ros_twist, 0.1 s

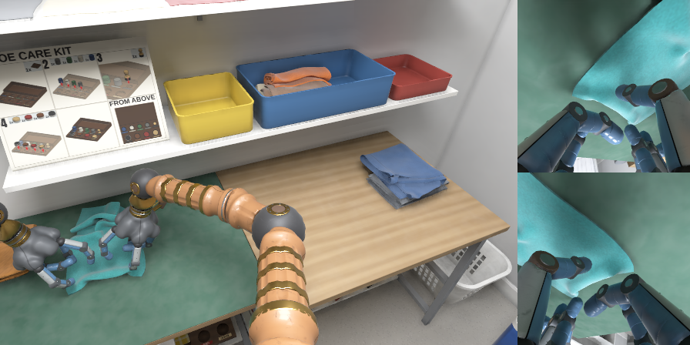R 812 -71 65, 0 34 -94, -100 1 0, 55, tips 0 -37 179, -20 0 142, 0 38 179, -62 0 179. L 814 104 65, -1 -35 -94, 100 -1 0, 55, tips 0 37 179, -21 0 142, 0 -38 179, -62 0 179. Base. Camera 79 -224 920, 73 -26 -64, -34 -94 1

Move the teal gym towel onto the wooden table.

right_twist: {linear: {x: 0.026, y: 0.003, z: -0.075}, angular: {x: 0.00, y: 0.00, z: 0.00}}
right_gripper: {position: 0.055}
right_thumb: {thumb_x: 0.000, thumb_y: 0.000, thumb_z: 0.000}
right_index: {index_x: 0.000, index_y: 0.000, index_z: 0.000}
right_middle: {middle_x: 0.000, middle_y: 0.000, middle_z: 0.000}
right_ring: {ring_x: 0.000, ring_y: 0.000, ring_z: 0.000}
left_twist: {linear: {x: 0.022, y: -0.011, z: -0.064}, angular: {x: 0.00, y: 0.00, z: 0.00}}
left_gripper: {position: 0.055}
left_thumb: {thumb_x: 0.000, thumb_y: 0.000, thumb_z: 0.000}
left_index: {index_x: 0.000, index_y: 0.000, index_z: 0.000}
left_middle: {middle_x: 0.000, middle_y: 0.000, middle_z: 0.000}
left_ring: {ring_x: 0.000, ring_y: 0.000, ring_z: 0.000}
cmd_vel: {linear: {x: 0.000, y: 0.000}, angular: {z: 0.00}}
